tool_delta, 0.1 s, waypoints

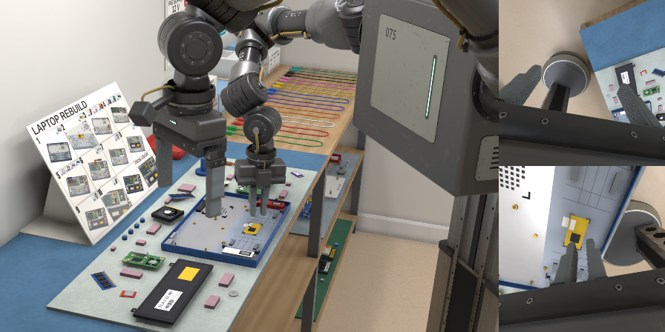R 50 696 1470, 0 100 0, 98 0 22, 14. L -68 395 882, 0 100 0, -62 0 79, 110. Base. Camera 766, 2 37 93, 100 -4 0

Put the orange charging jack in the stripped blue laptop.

R599558499500500449500 L501499501500500501500
